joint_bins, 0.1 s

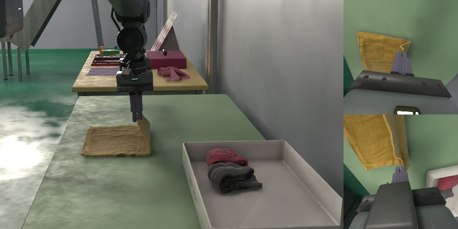R joints 98 31 -115 112 -67 -4 80, 427 -141 907, 5 0 -100, 100 0 5, 2. L joints 100 25 -117 111 -65 -3 84, 427 111 907, 5 0 -100, 100 0 5, 2. Torso joints 429. Base. Camera 438 -1554 1260, 6 97 -24, 100 -6 0

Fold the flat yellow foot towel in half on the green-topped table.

126 129 127 143 126 117 141 0 126 129 127 144 127 114 141 0 128 128 128 128
